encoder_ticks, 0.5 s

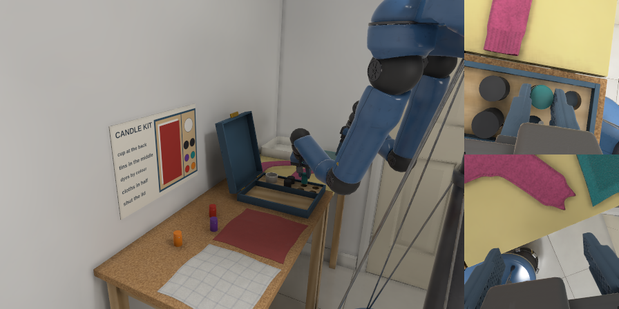R joints 35 5 118 9 -110 -31, 427 -418 133, 26 0 -97, 0 -100 0, 94. L joints -35 18 87 20 -82 -41, 483 -157 81, 11 -48 -87, -97 -22 0, 26. Torso joints 683. Base. Camera -150 1036 626, 63 -71 -33, -75 -66 0
2445,2101,3391,2149,795,1698,94,1650,2249,3033,2271,1118,1581,26,683,0,0,2048

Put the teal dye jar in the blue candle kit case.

2445,2101,3391,2149,795,1698,94,1652,2245,3007,2274,1146,1568,16,683,0,0,2048
